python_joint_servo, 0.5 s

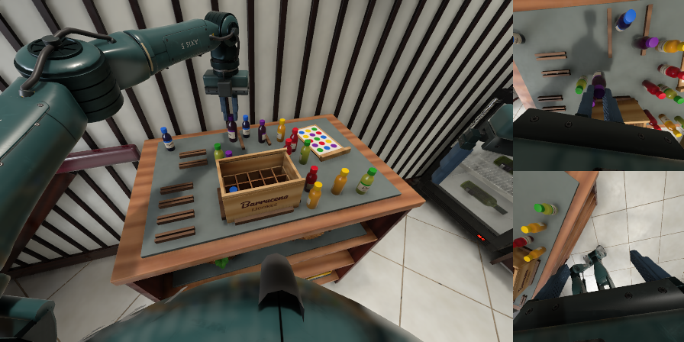R joints 135 77 -113 122 -71 103 -110, 335 -335 231, 0 0 -100, -43 -90 0, 110. L joints 101 11 -101 42 -76 92 -146, 621 128 177, 1 0 -100, 4 -100 0, 18. Torso joints 387. Base. Head 5 45. Camera 110 7 467, 70 6 -71, 9 -100 0
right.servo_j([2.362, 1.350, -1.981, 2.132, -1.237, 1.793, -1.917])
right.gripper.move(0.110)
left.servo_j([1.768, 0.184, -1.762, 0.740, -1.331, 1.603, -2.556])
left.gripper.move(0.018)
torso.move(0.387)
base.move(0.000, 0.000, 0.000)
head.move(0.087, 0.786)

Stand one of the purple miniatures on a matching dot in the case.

left.servo_j([1.885, 0.148, -1.729, 0.982, -1.256, 1.650, -2.530])
left.gripper.move(0.000)
head.move(0.085, 0.786)
